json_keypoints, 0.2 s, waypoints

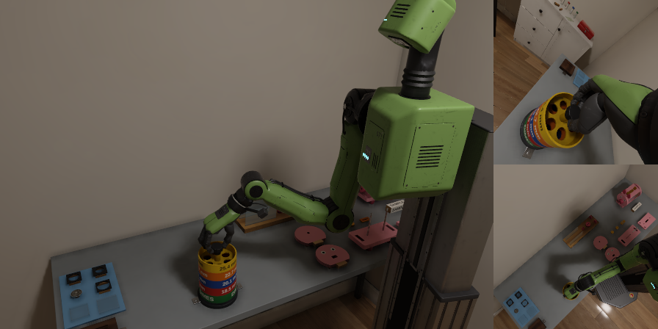R 485 -160 187, 3 -15 -99, 98 21 0, 28, tips 14 25 124, 24 68 125, 6 68 124, -10 40 63. Base. Camera 577 782 904, -17 -89 -43, -98 17 2
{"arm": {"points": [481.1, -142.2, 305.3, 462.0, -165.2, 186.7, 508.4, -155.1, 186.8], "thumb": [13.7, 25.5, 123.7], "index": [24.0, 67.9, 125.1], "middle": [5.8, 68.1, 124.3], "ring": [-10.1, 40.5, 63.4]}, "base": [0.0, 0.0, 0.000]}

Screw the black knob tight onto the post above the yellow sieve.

{"arm": {"points": [484.7, -152.3, 306.2, 470.4, -162.2, 186.4, 502.1, -159.3, 186.6], "thumb": [18.0, 55.5, 113.3], "index": [22.0, 50.9, 120.1], "middle": [5.8, 53.1, 119.3], "ring": [-10.1, 40.5, 60.4]}}
